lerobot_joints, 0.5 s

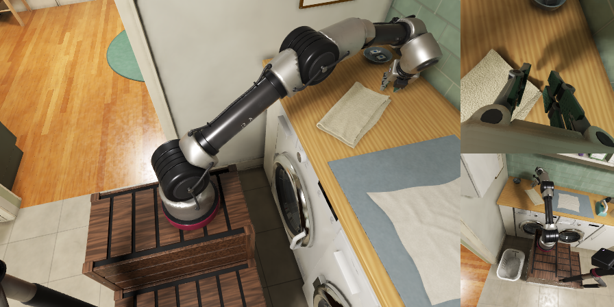R joints 74 55 49 28 54 -57, 516 -878 962, 47 -28 -84, -50 -86 0, 34. Camera -171 -160 1639, 61 -8 -79, -21 -98 -6
{"j1.pos": 74.5, "j2.pos": 55.4, "j3.pos": 49.2, "j4.pos": 28.2, "j5.pos": 53.6, "j6.pos": -56.8, "grip.pos": 30}

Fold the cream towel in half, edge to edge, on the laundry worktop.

{"j1.pos": 74.2, "j2.pos": 57.0, "j3.pos": 51.5, "j4.pos": 30.8, "j5.pos": 51.8, "j6.pos": -63.2, "grip.pos": 21}
